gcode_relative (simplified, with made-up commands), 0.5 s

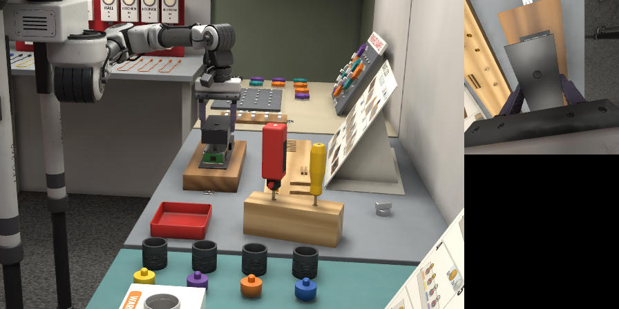R 548 151 987, 1 1 -100, -100 0 -1, 63. Base. Camera 719 -1506 1405, -8 96 -28, 100 9 2

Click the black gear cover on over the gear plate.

G91 G1 X-0.6 Y-4.1 Z-14.8 A0.0 B0.0 C0.0 S53.3
